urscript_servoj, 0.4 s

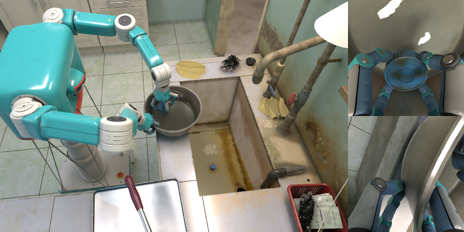R joints 95 47 -116 122 -145 45 -39, 437 -120 65, 45 27 -85, 87 -32 37, 1, tips 0 -7 120, 8 0 120, 0 7 119, -10 0 121. L joints 91 12 -86 62 -86 78 -7, 492 -32 101, 1 0 -100, 26 -97 1, 54, tips 0 34 123, 34 0 123, 0 -34 123, -34 0 123. Torso joints 443. Camera 459 -843 1083, 6 60 -79, 99 -11 -1
servoj([1.6657, 0.8117, -2.0330, 2.1365, -2.5370, 0.7792, -0.6854]) # right
rq_move(253) # right
set_thumb([0.000, -0.007, 0.120]) # right
set_index([0.008, 0.000, 0.120]) # right
set_middle([0.000, 0.007, 0.119]) # right
set_ring([-0.010, 0.000, 0.121]) # right
servoj([1.5913, 0.2070, -1.4932, 1.0884, -1.5084, 1.3527, -0.1261]) # left
rq_move(145) # left
set_thumb([0.000, 0.034, 0.123]) # left
set_index([0.034, 0.000, 0.123]) # left
set_middle([0.000, -0.034, 0.123]) # left
set_ring([-0.034, 0.000, 0.123]) # left
set_torso([0.443])

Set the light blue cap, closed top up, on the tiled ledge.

servoj([1.6555, 0.8429, -2.0288, 2.1165, -2.5516, 0.7727, -0.6819]) # right
rq_move(255) # right
set_thumb([-0.001, 0.015, 0.103]) # right
set_index([-0.023, -0.002, 0.090]) # right
set_middle([-0.004, -0.019, 0.099]) # right
set_ring([0.027, -0.001, 0.076]) # right
servoj([1.6606, 0.3002, -1.4426, 1.1432, -1.4530, 1.4334, -0.1499]) # left
rq_move(175) # left
set_thumb([0.000, 0.016, 0.117]) # left
set_index([0.009, 0.000, 0.114]) # left
set_middle([0.000, -0.008, 0.114]) # left
set_ring([-0.009, 0.000, 0.114]) # left
